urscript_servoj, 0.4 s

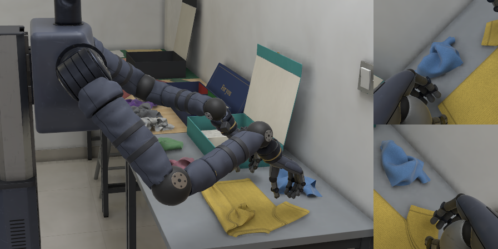R joints 34 25 -33 88 28 -69 17, 624 -183 869, 0 0 -100, 98 22 0, 21, tips 15 29 124, 21 66 125, 4 64 126, -13 65 121, -28 67 109. L joints 53 24 -71 88 27 -67 55, 597 52 852, 0 0 -100, -99 17 0, 30, tips 15 -24 124, 21 -69 125, 4 -69 125, -13 -70 121, -28 -72 110. Torso joints 742. Base. Camera -38 -1567 1556, 25 92 -31, 97 -25 2
servoj([0.5943, 0.4428, -0.5708, 1.5349, 0.4805, -1.2055, 0.3018]) # right
rq_move(199) # right
set_thumb([0.015, 0.029, 0.124]) # right
set_index([0.021, 0.066, 0.125]) # right
set_middle([0.004, 0.064, 0.126]) # right
set_ring([-0.013, 0.065, 0.121]) # right
set_little([-0.028, 0.067, 0.109]) # right
servoj([0.9164, 0.4119, -1.2447, 1.5289, 0.4662, -1.1608, 0.9568]) # left
rq_move(174) # left
set_thumb([0.015, -0.024, 0.124]) # left
set_index([0.021, -0.069, 0.125]) # left
set_middle([0.004, -0.069, 0.125]) # left
set_ring([-0.013, -0.070, 0.121]) # left
set_little([-0.028, -0.072, 0.110]) # left
set_torso([0.742])
set_base([0.000, 0.000, 0.0000])

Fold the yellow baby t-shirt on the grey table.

servoj([0.4435, 0.4773, -0.5626, 1.8201, 0.2960, -1.3789, 0.5940]) # right
rq_move(223) # right
set_thumb([0.016, 0.036, 0.122]) # right
set_index([0.021, 0.062, 0.125]) # right
set_middle([0.004, 0.062, 0.125]) # right
set_little([-0.027, 0.066, 0.109]) # right
servoj([0.9161, 0.4117, -1.2450, 1.5285, 0.4651, -1.1604, 0.9572]) # left
rq_move(173) # left
set_index([0.021, -0.070, 0.126]) # left
set_little([-0.028, -0.071, 0.109]) # left
set_base([0.000, 0.000, -0.0001])
